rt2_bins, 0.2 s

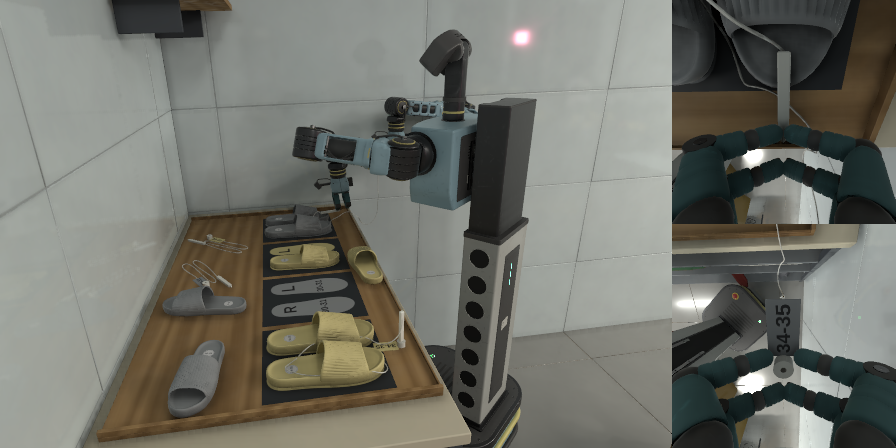R 362 -164 180, -1 2 -100, 75 -66 -2, 17, tips 19 -17 109, 19 16 109, -19 6 108, -19 -6 108. L 458 34 39, -6 -7 -100, 75 -66 0, 0, tips 19 8 109, 19 -9 109, -19 -7 108, -19 6 108. Base. Camera -565 1208 599, 62 -69 -37, -75 -66 -3

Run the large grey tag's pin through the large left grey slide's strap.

0 128 128 128 128 128 128 251 128 128 128 128 128 128 128 128 128 128 128 128 138 139 127 128 128 128 255 128 128 128 128 128 128 128 128 128 128 128 128 128 128 128
